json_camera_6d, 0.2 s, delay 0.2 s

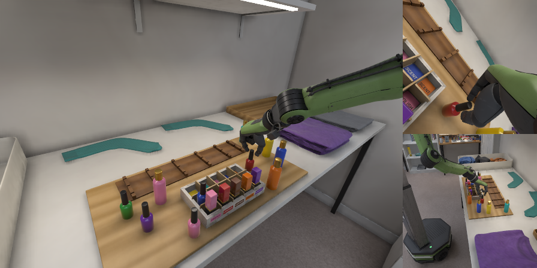R 172 56 632, 17 78 61, -69 -34 63, 12, tips 15 28 124, 15 66 126, 7 44 74, -10 40 66. Base. Camera 418, 3 -89 -45
{"arm": {"position": [0.172, 0.056, 0.632], "rotation": [-0.700, 0.525, -0.483, -0.694, -0.343, 0.633], "gripper": 0.012, "thumb": [0.015, 0.028, 0.124], "index": [0.015, 0.066, 0.126], "middle": [0.007, 0.044, 0.074], "ring": [-0.010, 0.040, 0.066]}, "base": [0.000, 0.000, 0.000]}

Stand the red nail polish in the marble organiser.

{"arm": {"position": [0.172, 0.056, 0.632], "rotation": [-0.702, 0.525, -0.482, -0.693, -0.345, 0.634], "gripper": 0.003, "thumb": [0.015, 0.033, 0.124], "index": [0.015, 0.058, 0.126], "middle": [0.007, 0.043, 0.074], "ring": [-0.010, 0.040, 0.066]}, "base": [0.000, 0.000, 0.000]}
